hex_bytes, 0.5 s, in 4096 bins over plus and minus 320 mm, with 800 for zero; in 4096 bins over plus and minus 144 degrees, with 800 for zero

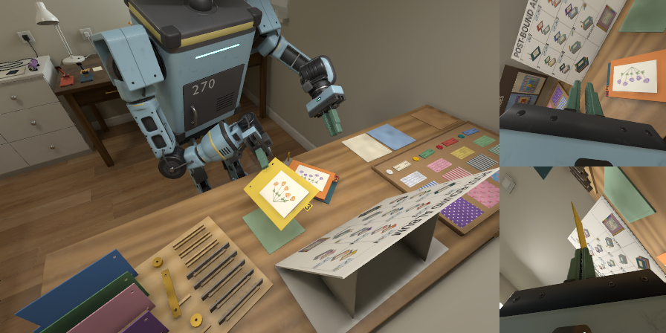R 29 466 493, 21 2 -98, 47 87 12, 1. L 245 417 588, 24 54 -81, -51 78 37, 10. Base. Camera 600, -2 69 73, 100 3 0

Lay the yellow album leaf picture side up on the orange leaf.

6B59F559F7C36D66C2FFF800800800800800800E79800800800
